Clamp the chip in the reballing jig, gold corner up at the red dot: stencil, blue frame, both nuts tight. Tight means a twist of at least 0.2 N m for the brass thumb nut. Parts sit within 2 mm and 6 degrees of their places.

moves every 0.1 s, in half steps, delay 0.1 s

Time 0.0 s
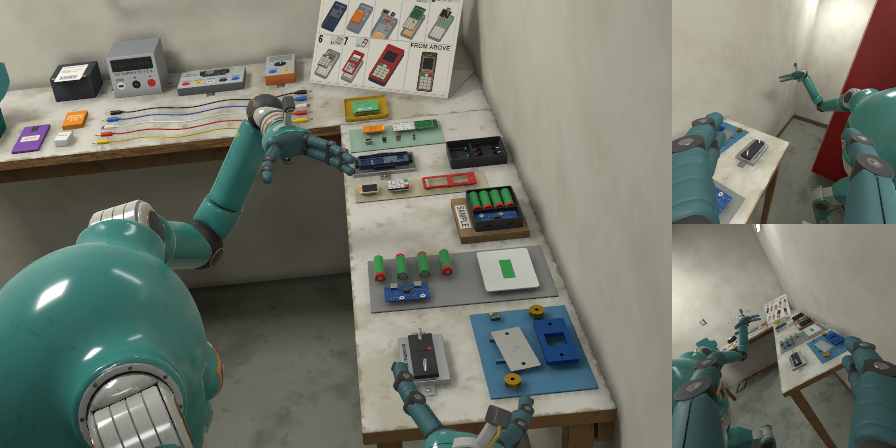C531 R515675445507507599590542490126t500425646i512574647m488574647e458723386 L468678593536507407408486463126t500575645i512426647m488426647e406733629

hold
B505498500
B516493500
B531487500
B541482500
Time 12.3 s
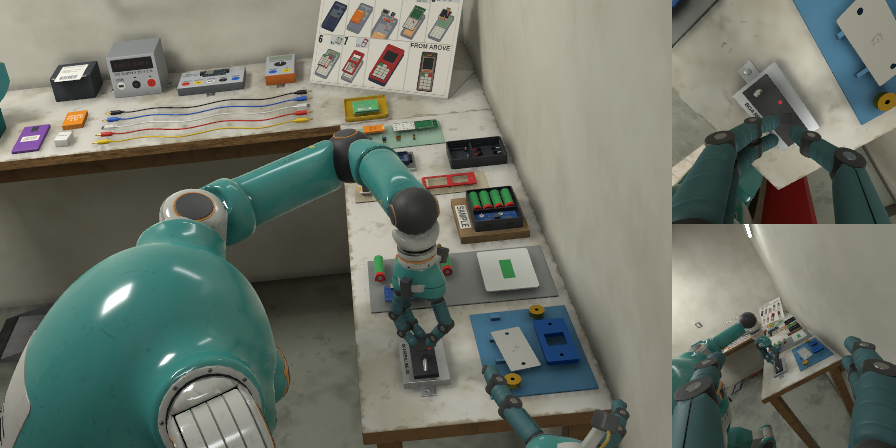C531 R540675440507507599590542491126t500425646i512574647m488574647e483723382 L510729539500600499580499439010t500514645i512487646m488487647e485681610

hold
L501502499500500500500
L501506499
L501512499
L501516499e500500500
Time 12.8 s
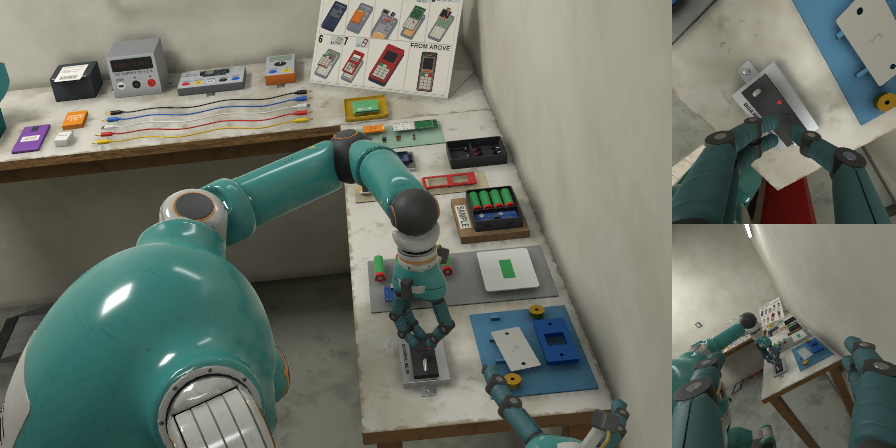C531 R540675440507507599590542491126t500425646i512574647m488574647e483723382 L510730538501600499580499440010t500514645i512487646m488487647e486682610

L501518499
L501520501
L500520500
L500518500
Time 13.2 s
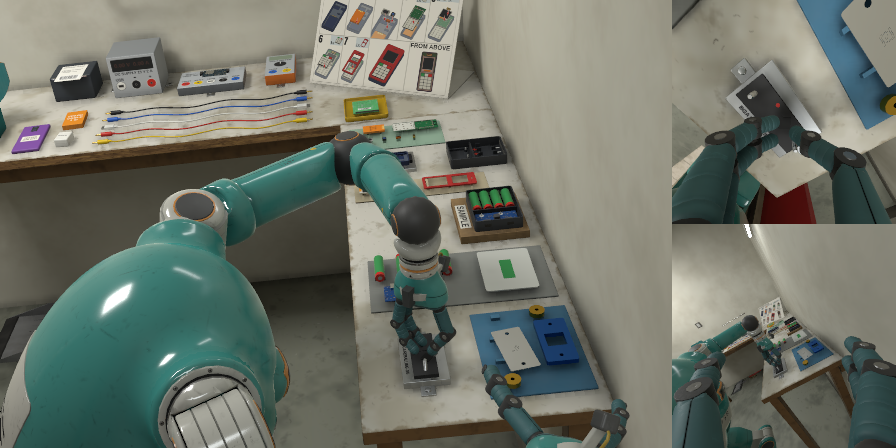C531 R540675440507507599590542491126t500425646i512574647m488574647e483723382 L510734538501600499580499439010t500514645i512487646m488487647e486683610

L500512500
L500508500
hold
hold
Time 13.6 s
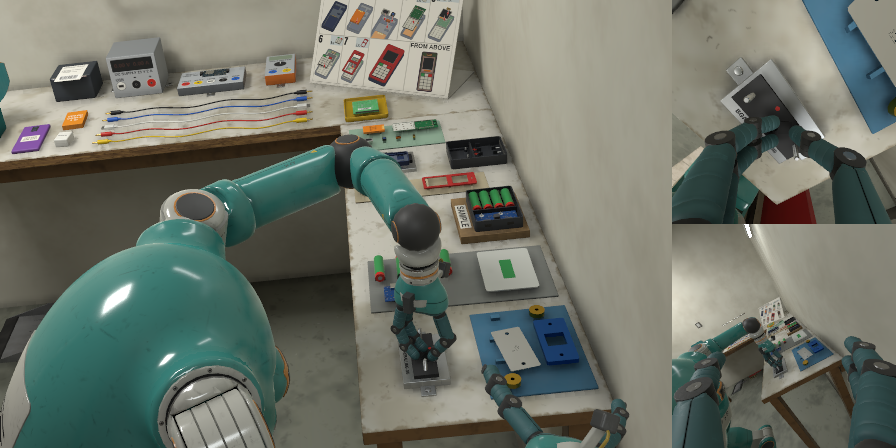C531 R540675440507507599590542490126t500425646i512574647m488574647e483723382 L510736538501600499580499439010t500514645i512487646m488487646e485684610

Lt500496500i500504500m500504500
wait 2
Lt500496500i500504500m500504500
Lt500496500i500501500m500504500
Li500499500m500504500
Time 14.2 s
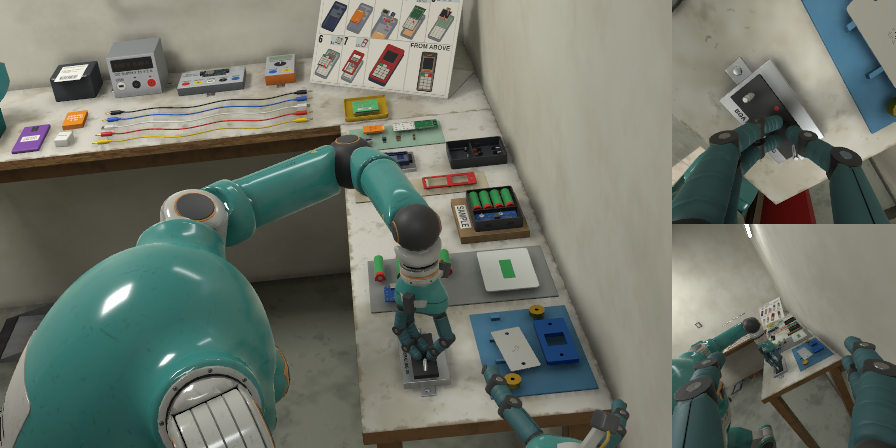C531 R540675440507507599590542491126t500425646i512574647m488574647e483723382 L510736538501600499580499439002t500510645i512491647m488491646e486684610

Lt500496500m500504500
Lt500499499i500502499m500500499
Lt500496498i500506499m500503499
Lt500493497i500509498m500505498
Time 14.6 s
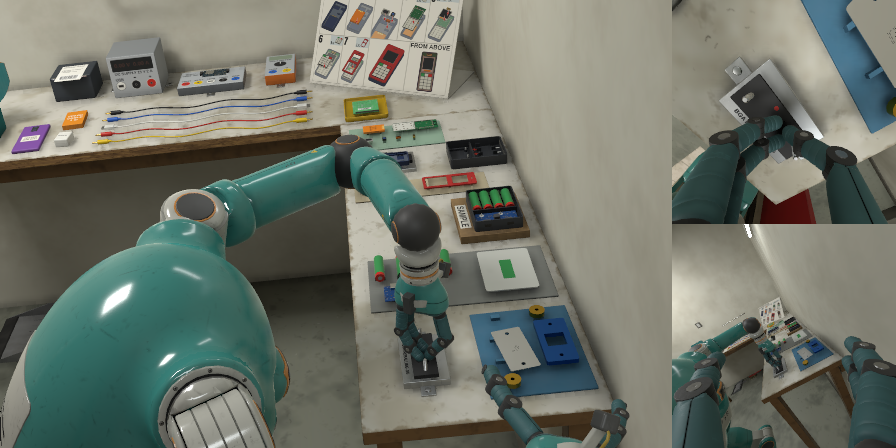C531 R540675440507507599590542491126t500425646i512574647m488574647e483723382 L510736538501600499580499439000t500507645i512490646m488495646e486684610

hold
Li500508497
hold
hold
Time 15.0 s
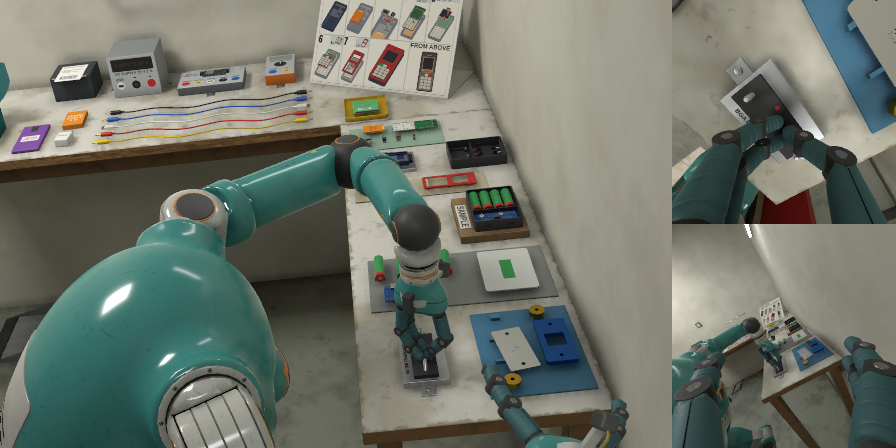C531 R540675440507507599590542491126t500425646i512574647m488574647e483723382 L510736538501600499580499439000t500507645i512491647m488496645e486684610

hold
L500502500
L500500500
L500496500
L500494500
L500490500
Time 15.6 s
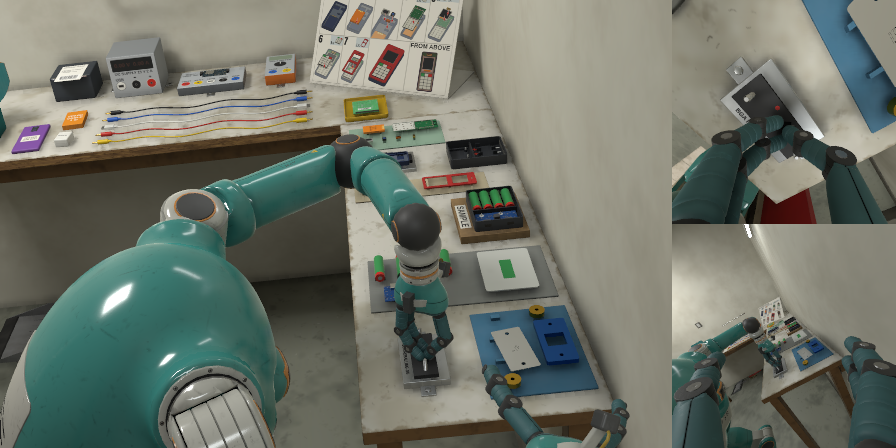C531 R540675440507507599590542491126t500425646i512574647m488574647e483723382 L510735538501600499580499439000t500507645i512491647m488497645e486684610

hold
hold
hold
L500492500
L500486500
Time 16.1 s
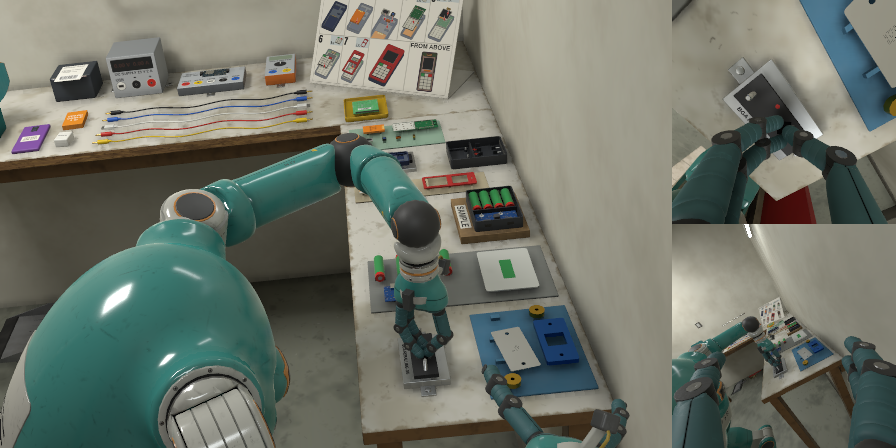C531 R540675440507507599590542491126t500425646i512574647m488574647e483723382 L510735538501600499580499439000t500507645i512491647m488497645e486683610

L500478500
L501474501
L506478505501506499500
L513486512501516499500
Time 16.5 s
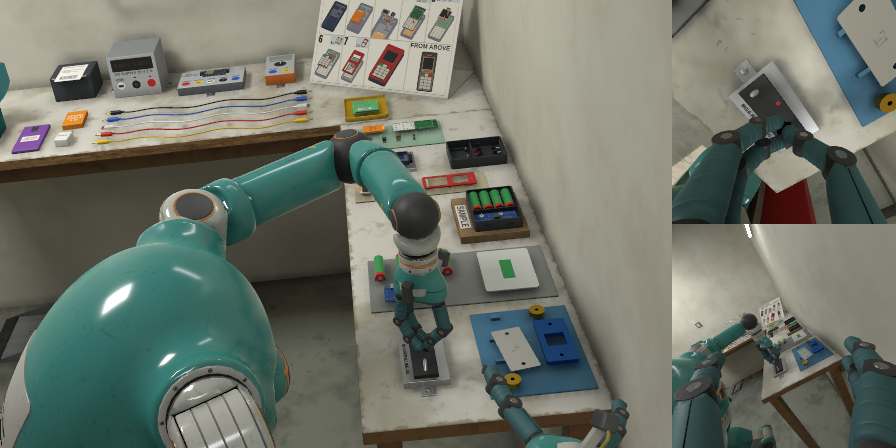C531 R540675440507507599590542491126t500425646i512574647m488574647e483723382 L510730538501600499580499439000t500507645i512491647m488497645e486681610

L531494525500532500500
L550498543500544500500
L567500557500550500500
L577502567500552500500
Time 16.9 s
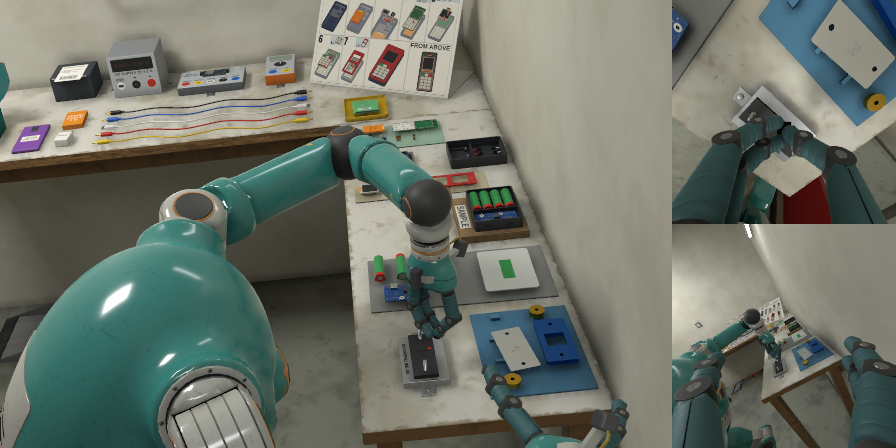C531 R540675440507507599590542490126t500425646i512574647m488574647e483723382 L519728546501600499561499421000t500507645i512491647m488497645e483681613

L581506568501554499500
L580510567501554499500
L567520557501552499500
L550526543501548499500
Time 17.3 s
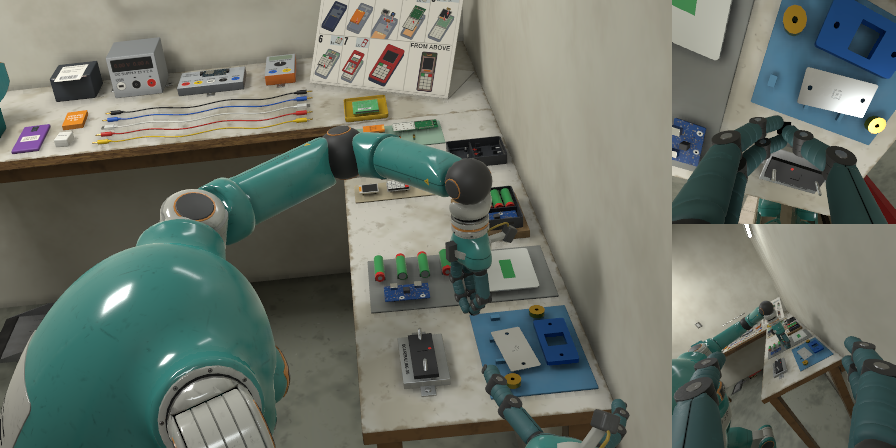C531 R540675440507507599590542490126t500425646i512574647m488574647e483723382 L536730560499600500526500403000t500507645i512491647m488497645e483682613

L530522527500534497500
L513514512500518497500
L504508504
hold
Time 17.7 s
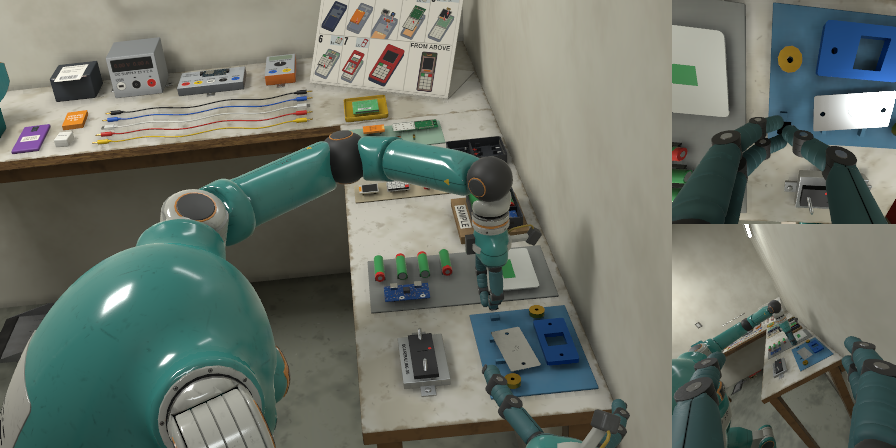C531 R540675440507507599590542490126t500425646i512574647m488574647e483723382 L541734565500600499505499400000t500507645i512491647m488497645e483684613

hold
hold
L506500500
L510504501501502501500
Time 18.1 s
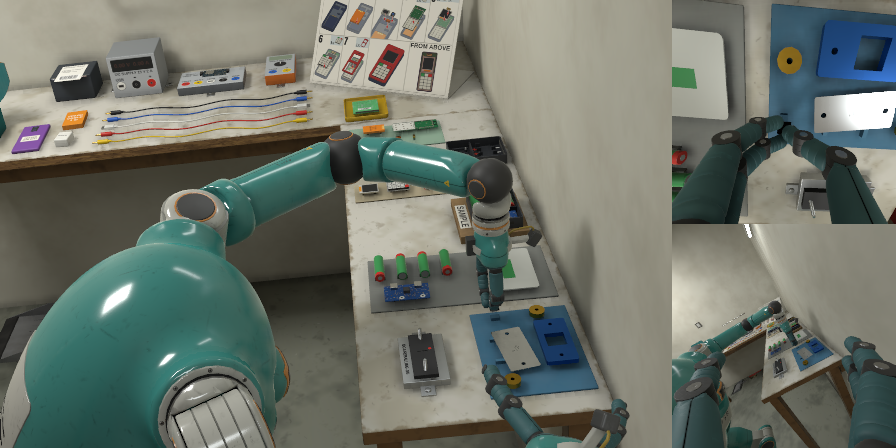C531 R540675440507507599590542491126t500425646i512574647m488574647e483723382 L542734565500600500505500400000t500507645i512491647m488497645e483684613

L513508501
L513512501
L507514501
L503516500
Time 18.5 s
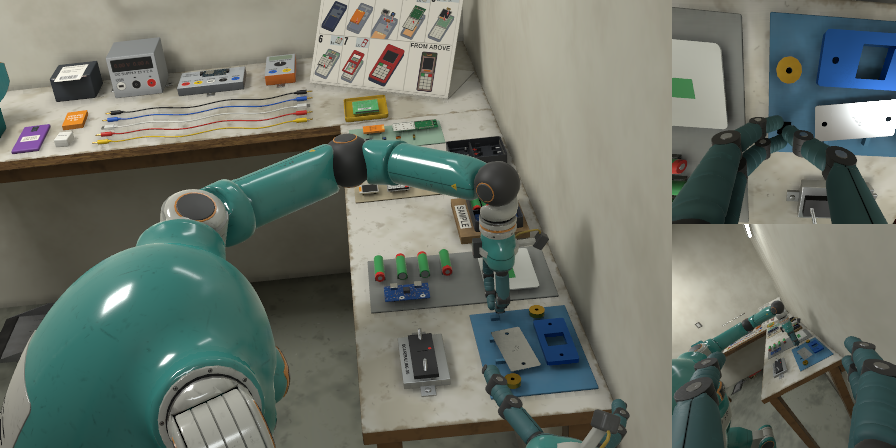C531 R540675440507507599590542490126t500425646i512574647m488574647e483723382 L544736565499600500504500400000t500507645i512491647m488497645e485684611

L500512500
L500508500
hold
hold
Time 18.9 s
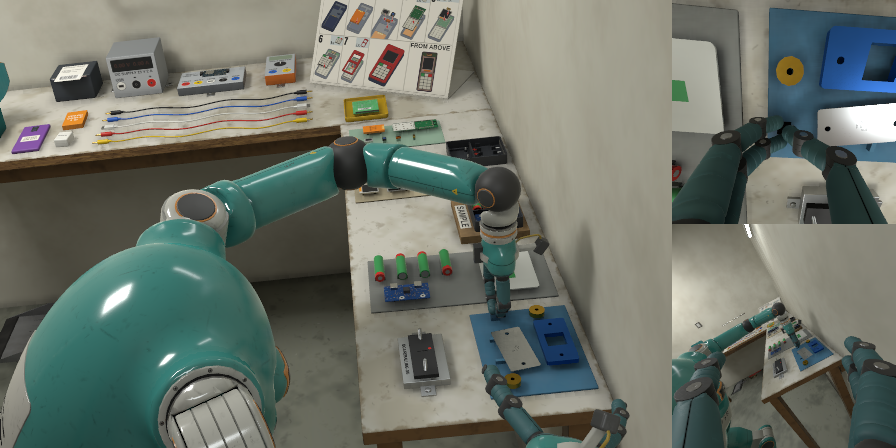C531 R540675440507507599590542491126t500425646i512574647m488574647e483723382 L544739565500600500504500400000t500507645i512491647m488497645e485686611

hold
Lt500495497i500506497m500501499
L500502500t500502499i500500499m500495500
Lt500510500i500493499m500488501
Lt500512501i500491500m500486502
Lt500511501i500490500m500487501
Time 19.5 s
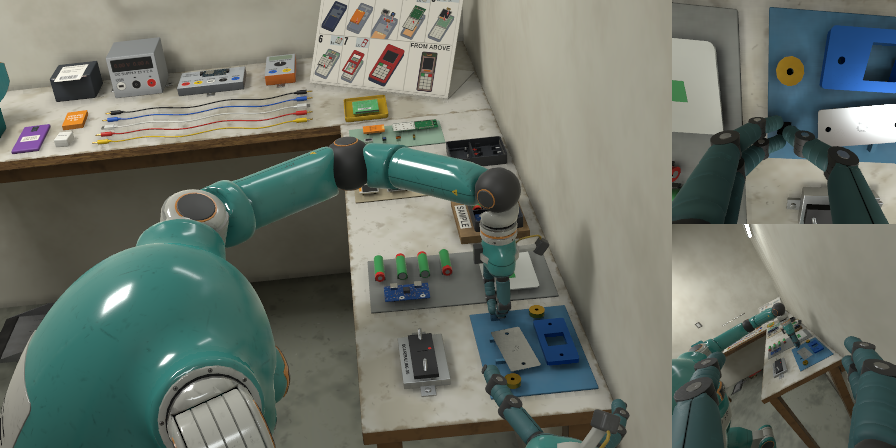C531 R540675440507507599590542491126t500425646i512574647m488574647e483723382 L544739565500600500504500400004t500511644i512489646m488491645e485686611

Li500493501m500490501
Lt500502500i500495500m500495500
L500498500i500498500m500499500
L500492500i500501500m500502500
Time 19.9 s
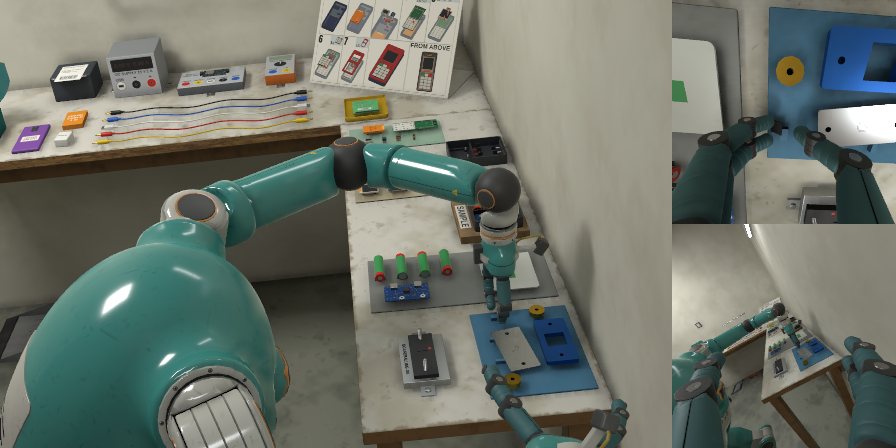C531 R540675440507507599590542491126t500425646i512574647m488574647e483723382 L544739565500600500504500400022t500519645i512480647m488480647e485686611

L500486500i500502500
L500482500
L500480500
L500480500i500501500
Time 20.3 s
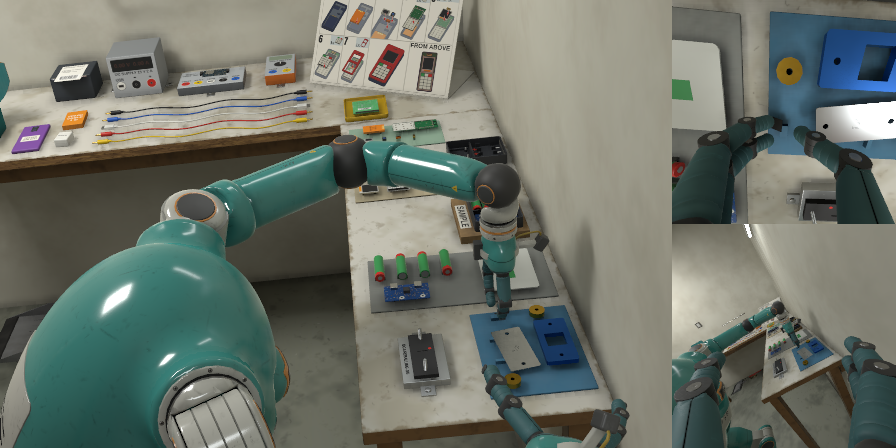C531 R540675440507507599590542491126t500425646i512574647m488574647e483723382 L544736565500600500504500400021t500519645i512481646m488482647e485685611

L500482500
L500488500
hold
hold
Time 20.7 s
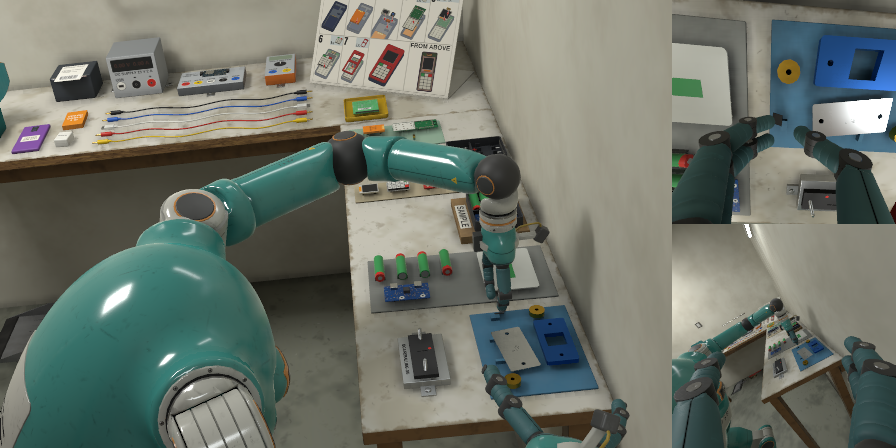C531 R540675440507507599590542491126t500425646i512574647m488574647e483723382 L544733565500600500504500400020t500519645i512482646m488482647e485683611

hold
L500502503493500499500t500496500i500505500m500505500
L500502506482502500500
L499500513469502499500t500496500i500504500
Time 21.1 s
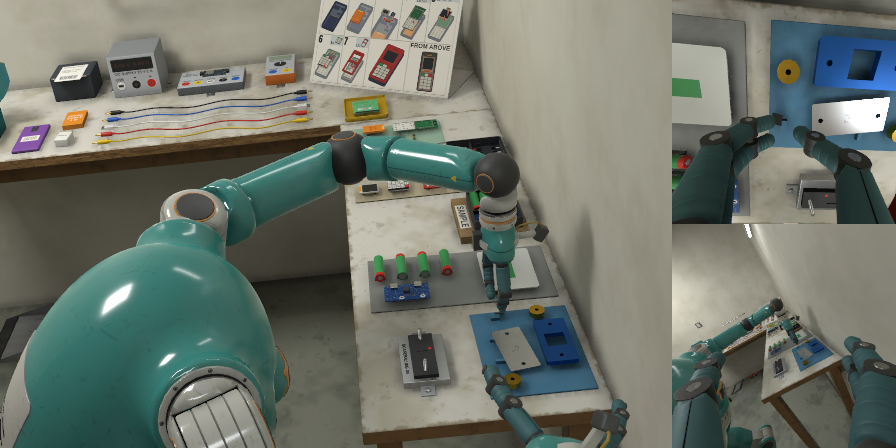C531 R540675440507507599590542491126t500425646i512574647m488574647e483723382 L544733566500600496504496400017t500518645i512484647m488484647e484683612

L498500517457502499500t500497499i500502499m500502499
L498502520449504500500t500499500i500501500m500501500
L500504518448504498500t500498499i500502499m500502499
L499508516456504498500t500495498i500504499m500504499
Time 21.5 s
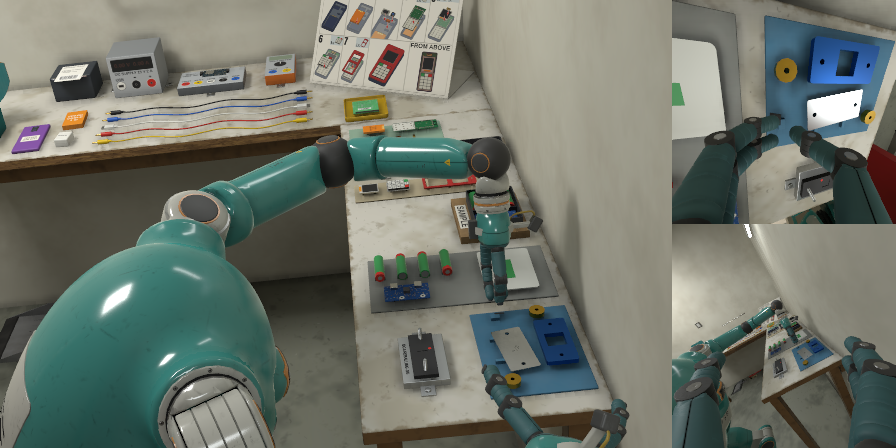C531 R540675440507507599590542490126t500425646i512574647m488574647e483723382 L544733569500591459501459409010t500514645i512487646m488487646e475690621

L499512513466502499500t500493497i500506498m500506498
L500514506479502500500t500494498
L500514503t500504502i500497501m500497501
L500510500497500500500i500495502
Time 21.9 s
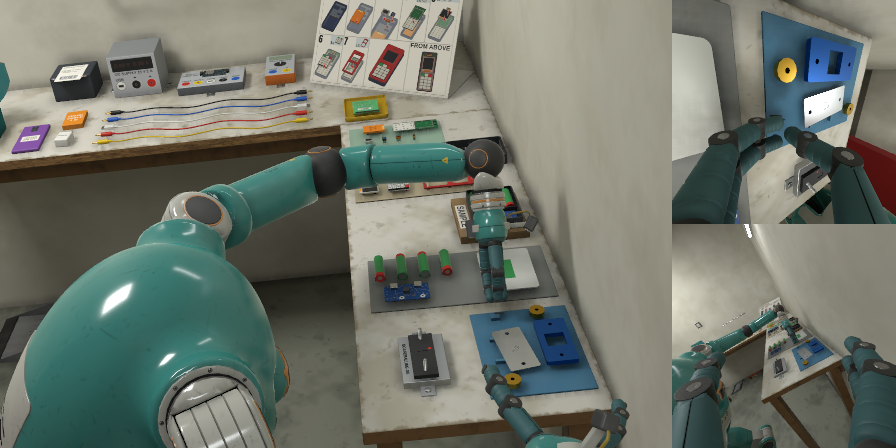C531 R540675440507507599590542490126t500425646i512574647m488574647e483723382 L544735570499583444499444417000t500508642i512492644m488492645e472695622

L500508500
Lt500502501
hold
hold
L499502499
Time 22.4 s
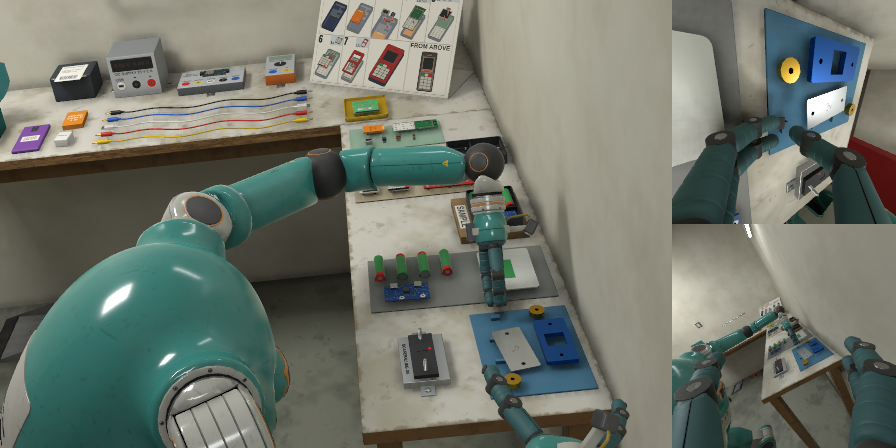C531 R540675440507507599590542491126t500425646i512574647m488574647e483723382 L544737570499583444499444417010t500514645i512487646m488487646e472696622

L498504496
L498508496503500500500
L500510497
L499512499
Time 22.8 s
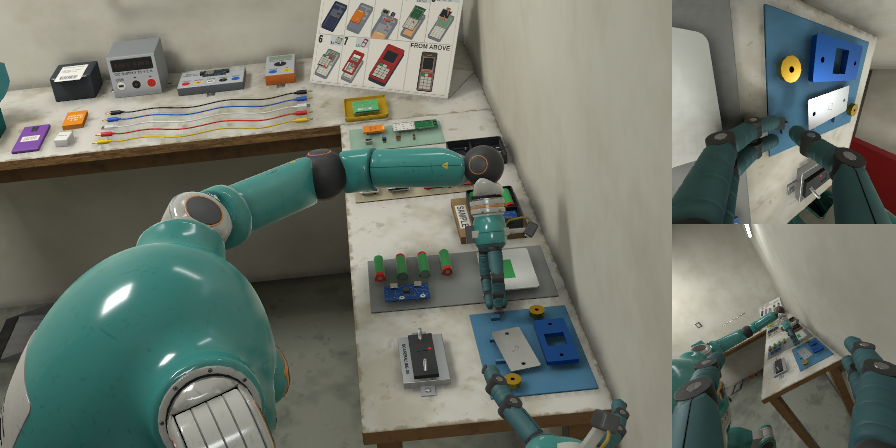C531 R540675440507507599590542491126t500425646i512574647m488574647e483723382 L543738569499583445499445417010t500514645i512487646m488487646e471696622

L500512500
L500510500
L500506500
Le497494503
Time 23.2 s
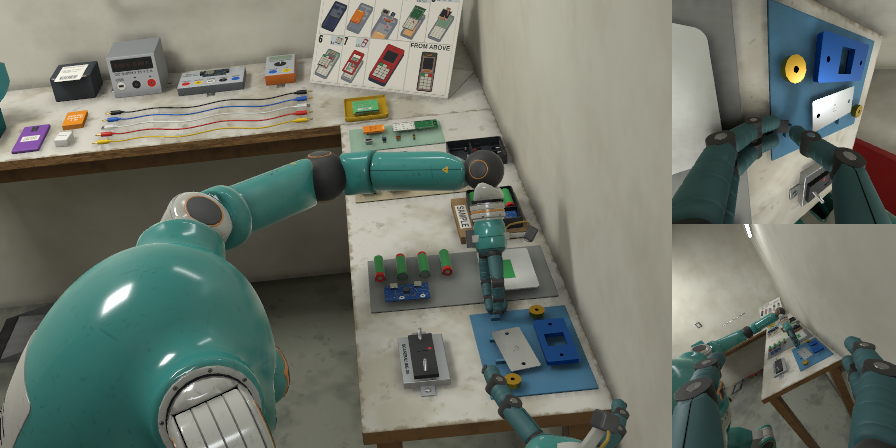C531 R540675440507507599590542491126t500425646i512574647m488574647e483723382 L543740569499583445499445417010t500514645i512488646m488487646e471697622

L500504500
hold
Li500498501m500498501
hold
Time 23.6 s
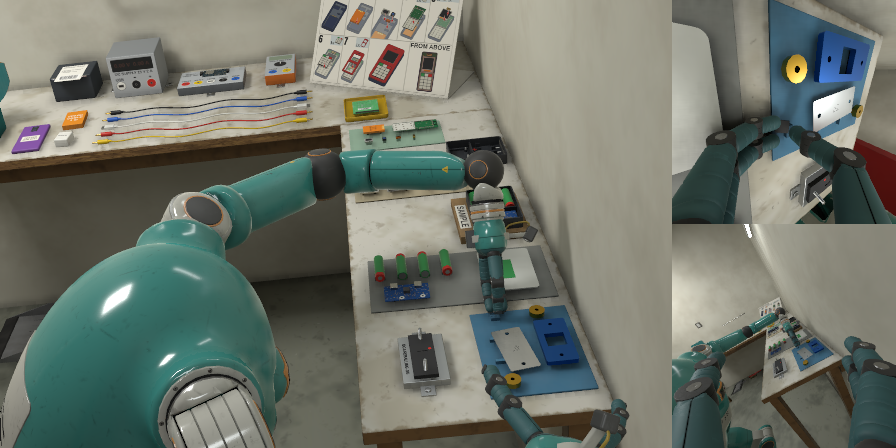C531 R540675440507507599590542491126t500425646i512574647m488574647e483723382 L543740569500583445499445417009t500514645i512488646m488488646e471696623

Li500497501
Lm500497501
Lt500496500i500502501m500502501
L500504500t500495500i500503501m500503501
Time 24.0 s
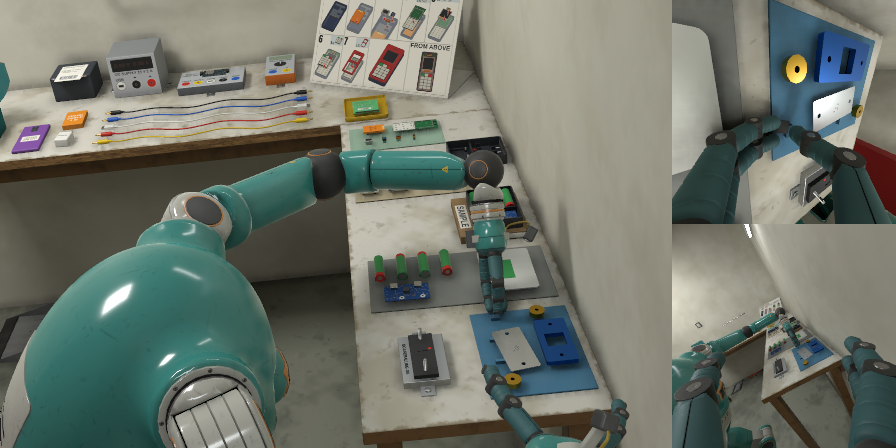C531 R540675440507507599590542491126t500425646i512574647m488574647e483723382 L543740569500583445499445417008t500514645i512488646m488488646e471696623

Li500504501m500504501
L500504497t500495500i500505500m500504500
Lt500495500i500505500m500505500
L500504497t500499500i500501500m500501500
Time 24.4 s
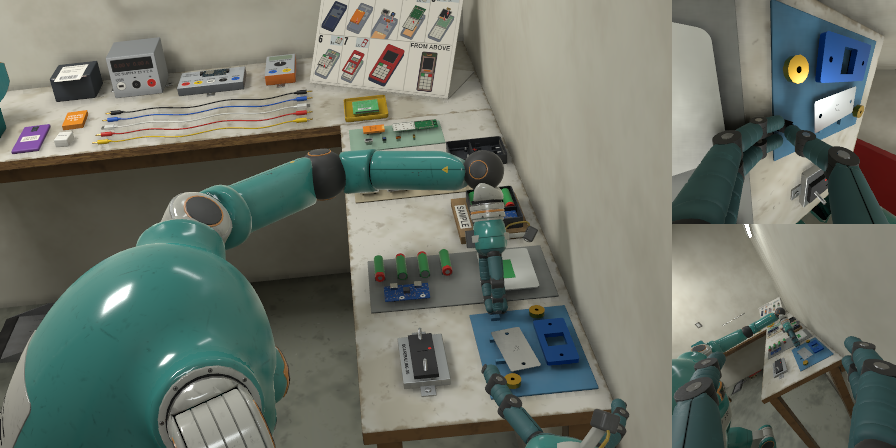C531 R540675440507507599590542490126t500425646i512574647m488574647e483723382 L543740569499583445499445417000t500508646i512493647m488493646e471696623

L499504499t500497498i500503498m500503499
L499506499t500494497i500506497m500504498
Lt500492496i500507497m500505497
hold
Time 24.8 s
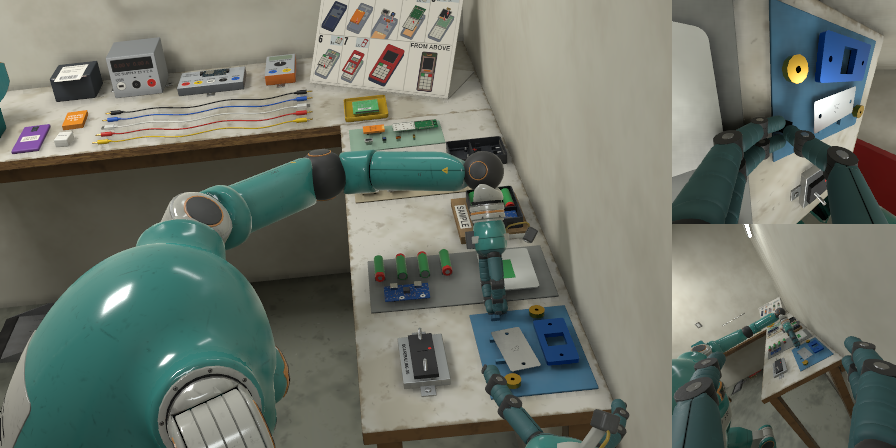C531 R540675440507507599590542490126t500425646i512574647m488574647e483723382 L543741569500583445499445417000t500508645i512493646m488496645e471697623

hold
L500502500t500493497
L500500500
L500496500
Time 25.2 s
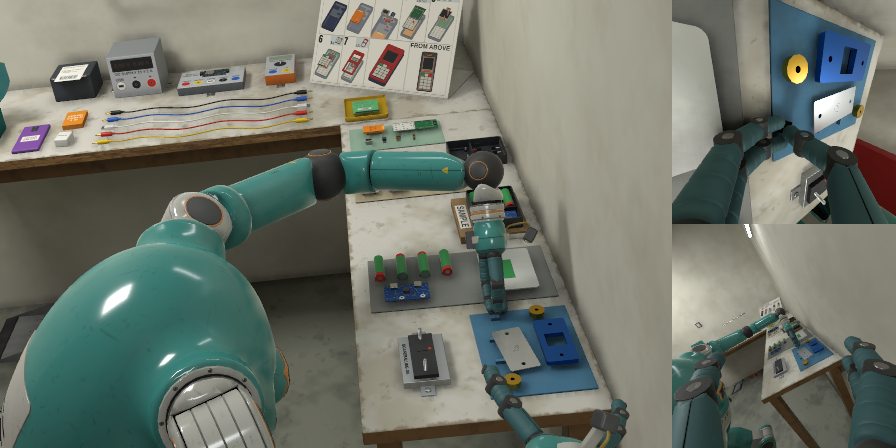C531 R540675440507507599590542490126t500425646i512574647m488574647e483723382 L543741569500583445499445417000t500507645i512493647m488497644e471696623

L500490500
L500484500
L500482500
L500488500
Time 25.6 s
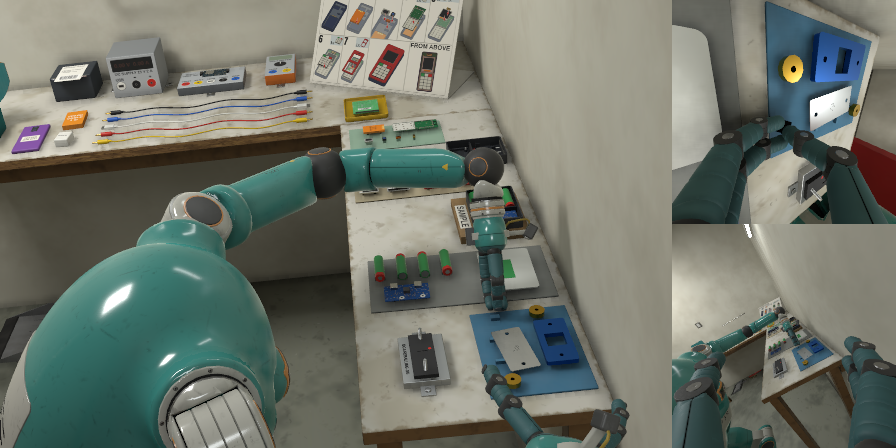C531 R540675440507507599590542491126t500425646i512574647m488574647e483723382 L543738569499583445499445417000t500507645i512492647m488497644e471696623

hold
hold
L500498500
L500494500502496504500
L500490494508476515500
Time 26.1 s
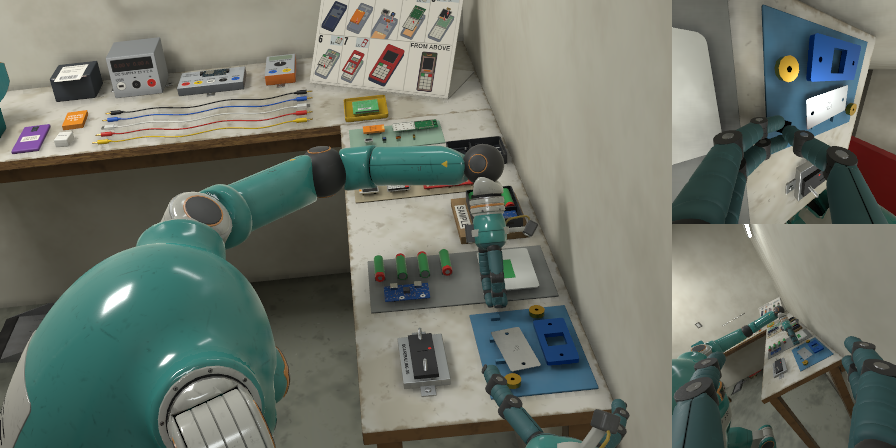C531 R540675440507507599590542491126t500425646i512574647m488574647e483723382 L543737569499583445500445417000t500507645i512492647m488497644e472695623

L499490486516454528500
L496492480522434536500
L497496479526420540500
L498500482530412538500
